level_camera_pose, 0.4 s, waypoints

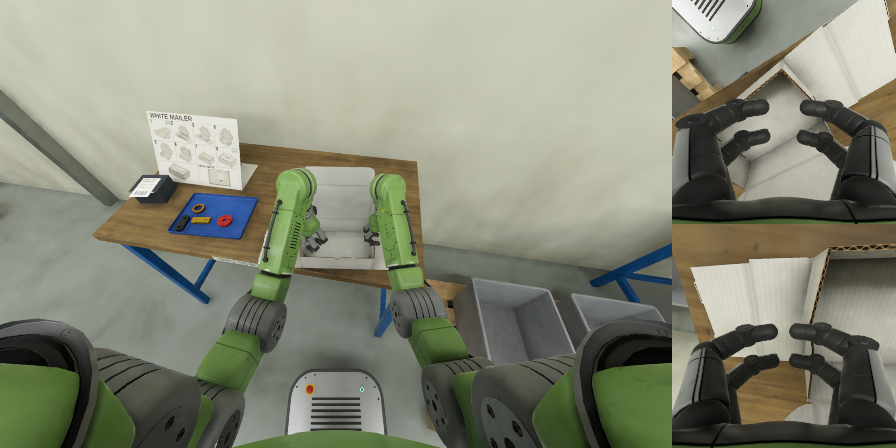R 161 665 444, 9 100 1, -100 9 2, 10, tips 18 -13 131, 18 13 130, -18 13 130, -18 -13 130. L -92 614 407, 0 100 4, -76 -2 65, 29, tips 19 23 131, 18 -22 130, -18 -22 131, -18 22 130. Base. Head 0 52. Camera 729, 0 79 62, 100 0 0
R540666361509600501400509502010t500500500i500500500m500500500r500500500 L477653352500600504424498565029t500500500i500500500m500500500r500500500 B500500500 E500500

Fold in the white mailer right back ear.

R541667361510599500401510503012i500501501m500503503 L474655357500600502408499540029 E495502
